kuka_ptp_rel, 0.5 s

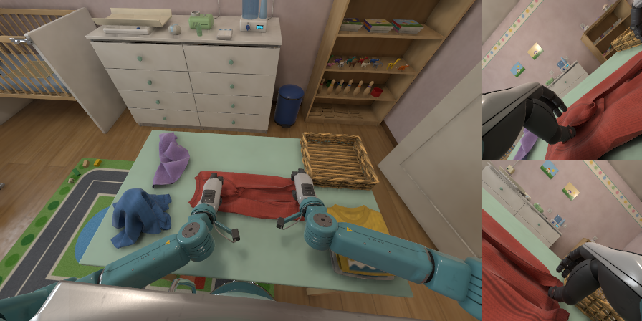R joints 34 40 -77 110 -33 -67 93, 476 -152 815, 50 0 -87, 87 0 50, 31, tips 15 23 124, 21 70 125, 4 70 125. L joints 9 26 -56 115 -45 -66 75, 429 105 825, 50 0 -87, -86 -6 -50, 33, tips 15 -23 125, 21 -71 126, 4 -71 125. Torso joints 326. Base. Camera 136 6 1374, 61 5 -79, 9 -100 0

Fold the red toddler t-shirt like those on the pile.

R: PTP_REL {A1 -0.18, A2 0.25, A3 0.03, A4 0.80, A5 -0.01, A6 -0.47, A7 -0.26}
L: PTP_REL {A1 -0.32, A2 0.18, A3 -0.02, A4 0.58, A5 -0.14, A6 -0.25, A7 -0.14}
L: GRIP(33.9)
